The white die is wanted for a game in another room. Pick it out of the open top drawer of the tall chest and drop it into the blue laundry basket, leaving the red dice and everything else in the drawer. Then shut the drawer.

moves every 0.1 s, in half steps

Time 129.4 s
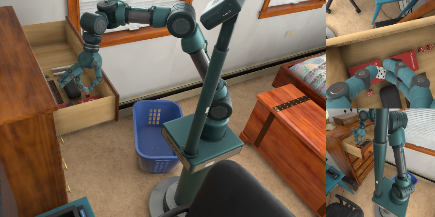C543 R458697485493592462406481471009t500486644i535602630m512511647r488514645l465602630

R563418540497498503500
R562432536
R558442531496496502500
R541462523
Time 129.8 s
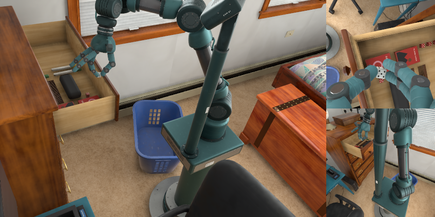C543 R468685491492592461407479471009t500486644i535602630m512511647r488514645l465602630

R523482512
hold
hold
hold
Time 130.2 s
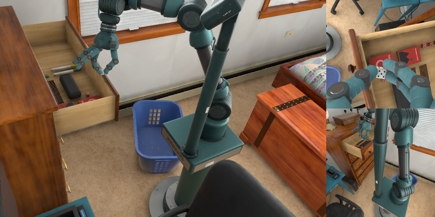C543 R471683492492591460407479470009t500486644i535602630m512511647r488514645l465602630

hold
hold
R523494516501508497500
R550488535500516496500
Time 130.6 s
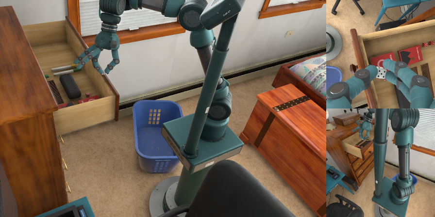C543 R473683494492592461406480473009t500486644i535602630m512511647r488514645l465602630

R580482552500524496500
R592488560501528493500
R602494567503530492500
R601506571503532492500
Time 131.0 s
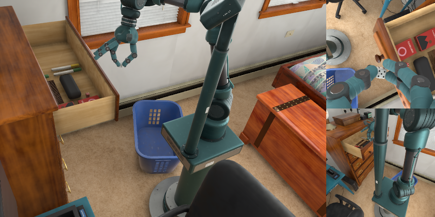C543 R490681506489592463402484490009t500486644i535602630m512511647r488514645l465602630

R600520574503536492500
R592532580503538492500
R582544582503536492500
R573554586503536492500
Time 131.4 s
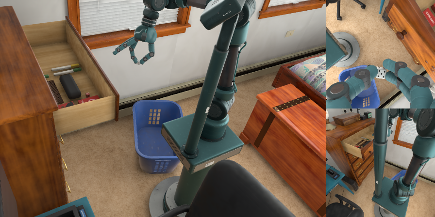C543 R507687522484593467402489514009t500486644i535602630m512511647r488514645l465602630

R564566585503536492500
R556572587506536493500
R551578585506536493500
R547584582506534493500
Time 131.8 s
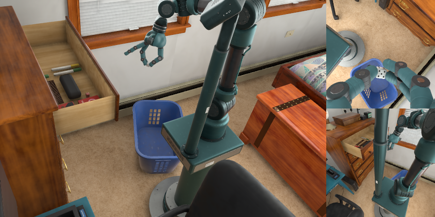C543 R518701538481594472408493537009t500486644i535602630m512511647r488514645l465602630

R542588580504534494500
R539592579504532494500
R534596577504532494500
R532598573504532494500
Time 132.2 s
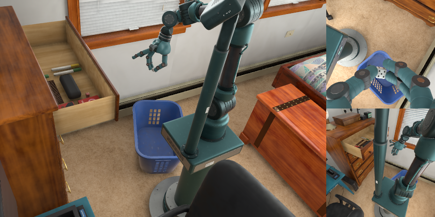C543 R525719553479595477417495556009t500486644i535602630m512511647r488514645l465602630

R530598572505530496500
R530600572505530496500
R527602571505528496500
R526602569504528494500
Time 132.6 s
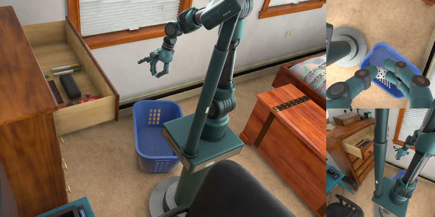C543 R530736565478596483428496569009t500486644i535602630m512511647r488514646l465602630

R524602570504528494500
R524604570505528496500
R524604568505526496500
R522604565505526496500
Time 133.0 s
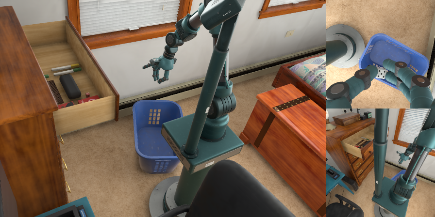C543 R535758580479597489443497582009t500486644i535602630m512511647r488514646l465602630

R522604565503526497500
R521606563503526497500
R521608563503526497500
R520610561505526496500
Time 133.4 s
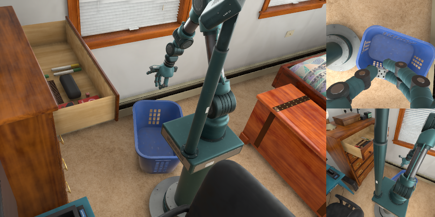C543 R539778592480598494458497591009t500486644i535602630m512511647r488514646l465602630

R521608558505526498500
R520608555504526498500
R519612553504526498500
R519614553503524497500
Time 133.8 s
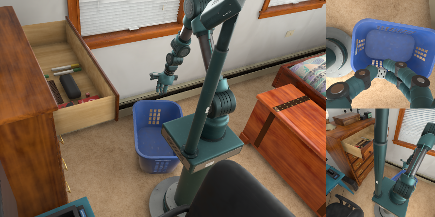C543 R542800603481598499474496597009t500486644i535602630m512511647r488514646l465602630

R522614549505524496500
R519614548505524496500
R520612546504524498500
R520616546504526498500
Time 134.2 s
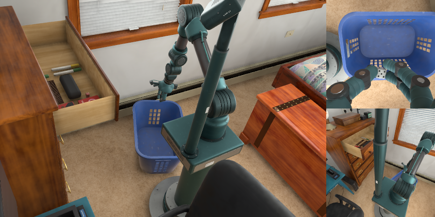C543 R546819611483598503487495599009t500486644i535602630m512511647r488514646l465602630

R519616544504526498500
R517616543503524497500
R519616542503524497500
R518616540504524498500
